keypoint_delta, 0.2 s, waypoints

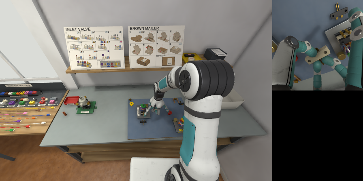R 154 722 503, 0 100 0, -19 0 98, 17, tips 0 -16 131, 92 -30 143, 10 13 132, -10 13 132, -94 -30 143. Base. Camera 857, 0 71 71, 100 0 0

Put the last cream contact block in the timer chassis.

R453490515495500513504500484t500503498i497501502m496497497r503497498l501500500 B500500500
